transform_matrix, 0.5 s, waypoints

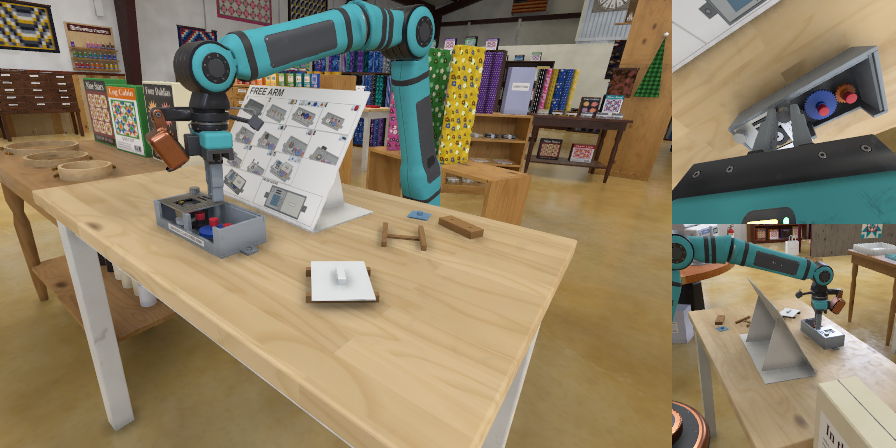R 769 -171 70, 0 0 -100, 39 92 0, 18. Base. Camera 1200 398 277, -78 -51 -36, -56 83 4
matrix: -0.922 0.387 0.002 0.769 0.387 0.922 0.001 -0.171 -0.002 0.002 -1.000 0.070; gripper: 0.018
base: 0.000 0.000 0.000

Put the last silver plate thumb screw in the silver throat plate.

matrix: 0.106 0.994 0.000 0.769 0.994 -0.106 0.005 -0.171 0.005 -0.001 -1.000 0.070; gripper: 0.000
